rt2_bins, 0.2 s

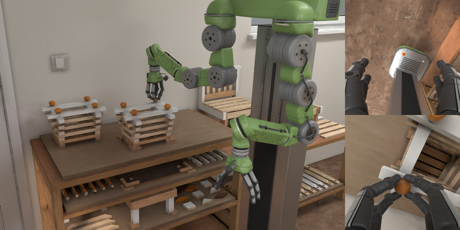R 176 -619 229, 0 0 -100, 92 40 0, 5, tips 19 -10 146, 18 10 146, -18 10 146, -18 -9 146. L 264 190 89, 0 0 -100, 34 -94 0, 126, tips 18 74 147, 18 -74 147, -18 -74 147, -18 74 147. Base. Camera 1039 1027 770, -48 -81 -33, -86 51 1

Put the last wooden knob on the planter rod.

0 128 128 128 128 128 48 255 128 128 128 128 128 128 128 128 128 128 128 128 128 128 128 128 128 128 0 128 128 128 128 128 128 128 128 128 128 128 128 128 128 128
